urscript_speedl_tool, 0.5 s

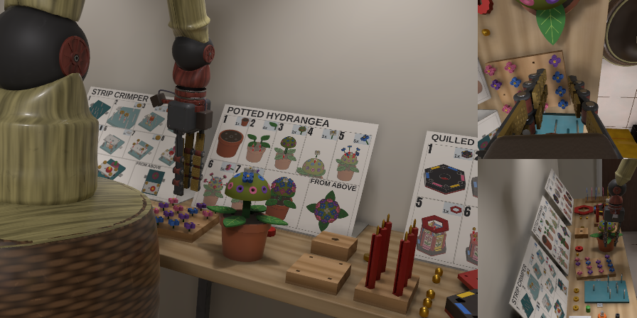R -91 284 1129, -1 99 11, -44 10 -89, 33. Base. Camera 412, 2 19 98, 100 -8 0

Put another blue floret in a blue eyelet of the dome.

speedl(in_tool([-0.040, -0.009, 0.096, -0.20, 0.10, -0.23]), a=5)
rq_move(192)
set_base([0.000, 0.000, 0.000])
